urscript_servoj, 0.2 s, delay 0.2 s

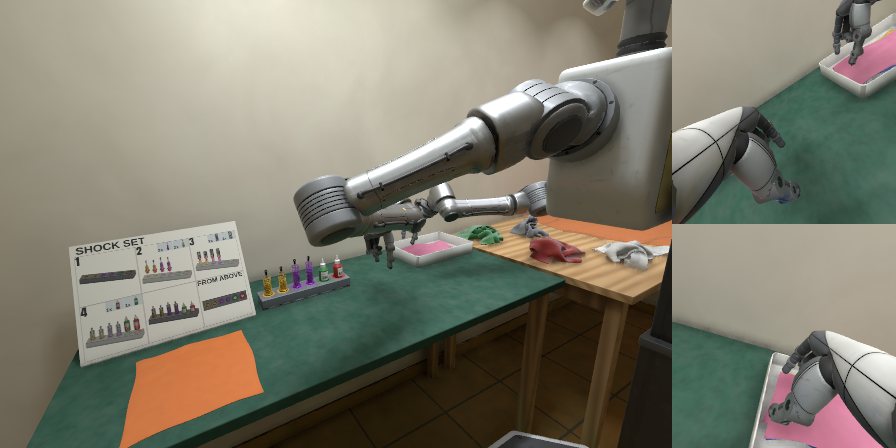R joints 45 22 -63 93 11 -73 92, 686 9 100, 10 26 -96, 98 -21 5, 32, tips 13 17 134, 16 84 135, 7 47 80, -11 44 71. L joints 31 67 -64 131 23 -66 81, 516 252 113, -8 -9 -99, -100 1 8, 38, tips 12 -14 134, 16 -89 135, 7 -47 81, -11 -44 71. Torso joints 793. Base. Camera -235 786 482, 87 -43 -25, -45 -89 -6
servoj([0.7862, 0.3912, -1.0953, 1.6164, 0.1867, -1.2696, 1.6125]) # right
rq_move(176) # right
set_thumb([0.013, 0.017, 0.134]) # right
set_index([0.016, 0.084, 0.135]) # right
set_middle([0.007, 0.047, 0.080]) # right
set_ring([-0.011, 0.044, 0.071]) # right
servoj([0.5405, 1.1663, -1.1143, 2.2850, 0.3940, -1.1517, 1.4193]) # left
rq_move(161) # left
set_thumb([0.012, -0.014, 0.134]) # left
set_index([0.016, -0.089, 0.135]) # left
set_middle([0.007, -0.047, 0.081]) # left
set_ring([-0.011, -0.044, 0.071]) # left
set_torso([0.793])
set_base([0.000, 0.000, 0.0000])

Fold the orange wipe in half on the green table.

servoj([0.7978, 0.3686, -1.1365, 1.7211, 0.2301, -1.3984, 1.5784]) # right
set_thumb([0.014, 0.017, 0.134]) # right
servoj([0.4594, 1.2251, -1.1006, 2.3126, 0.3318, -1.0973, 1.4401]) # left
set_thumb([0.012, -0.013, 0.134]) # left
set_ring([-0.011, -0.044, 0.072]) # left
